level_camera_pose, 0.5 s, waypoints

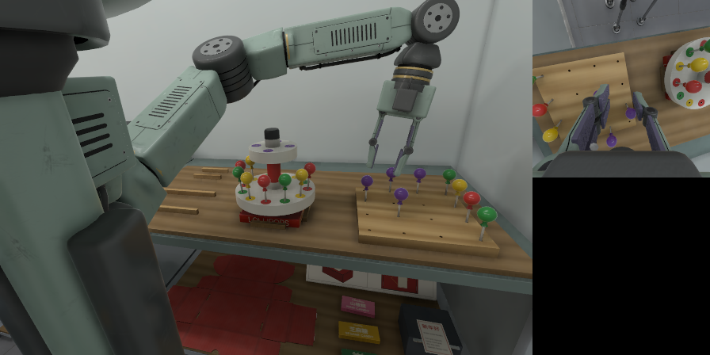R 226 182 497, -22 97 -7, -88 -17 45, 38. Base. Camera 335, -2 38 93, 100 6 0
R557546374478597493412483545038 B500500500

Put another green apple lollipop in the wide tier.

R594554355483597485404487524038
